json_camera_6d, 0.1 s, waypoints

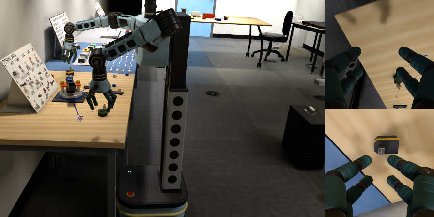R -634 -323 2260, -13 90 41, -49 30 -82, 23, tips 18 -20 131, 19 19 131, -19 19 131, -19 -20 131. L -260 -10 1433, -2 85 53, -97 -14 20, 54, tips 19 35 131, 19 -35 131, -19 -35 131, -19 35 131. Base. Camera 674, 6 -93 -37
{"right": {"position": [-0.634, -0.323, 2.260], "rotation": [0.860, 0.310, -0.406, -0.493, 0.301, -0.816], "gripper": 0.023, "thumb": [0.018, -0.020, 0.131], "index": [0.019, 0.019, 0.131], "middle": [-0.019, 0.019, 0.131], "ring": [-0.019, -0.020, 0.131]}, "left": {"position": [-0.260, -0.010, 1.433], "rotation": [-0.241, 0.508, -0.827, -0.970, -0.140, 0.197], "gripper": 0.054, "thumb": [0.019, 0.035, 0.131], "index": [0.019, -0.035, 0.131], "middle": [-0.019, -0.035, 0.131], "ring": [-0.019, 0.035, 0.131]}, "base": [0.000, 0.000, 0.000]}

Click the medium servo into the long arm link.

{"right": {"position": [-0.638, -0.310, 2.262], "rotation": [0.860, 0.310, -0.405, -0.493, 0.301, -0.816], "gripper": 0.022, "thumb": [0.018, -0.020, 0.131], "index": [0.019, 0.020, 0.131], "middle": [-0.019, 0.020, 0.131], "ring": [-0.019, -0.020, 0.131]}, "left": {"position": [-0.260, -0.009, 1.432], "rotation": [-0.243, 0.507, -0.827, -0.970, -0.142, 0.199], "gripper": 0.054, "thumb": [0.019, 0.035, 0.131], "index": [0.019, -0.035, 0.132], "middle": [-0.019, -0.035, 0.132], "ring": [-0.019, 0.035, 0.132]}, "base": [0.000, 0.000, 0.000]}
